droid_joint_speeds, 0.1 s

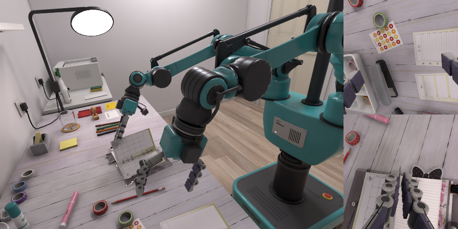R joints 4 67 106 29 60 -13, 908 -137 96, 53 38 -76, 12 -92 -38, 5. L joints 6 57 99 7 69 82, 843 239 147, 37 -8 -93, -93 -1 -37, 116. Torso joints 51. Camera 928 556 499, -32 -84 -43, -92 39 -8

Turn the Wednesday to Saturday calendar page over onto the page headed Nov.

[-0.37, -0.17, 0.06, -0.95, -0.20, 0.39, 0.94, 0.00, 0.01, 0.00, 0.00, 0.00, 0.00, 0.00, 0.000]
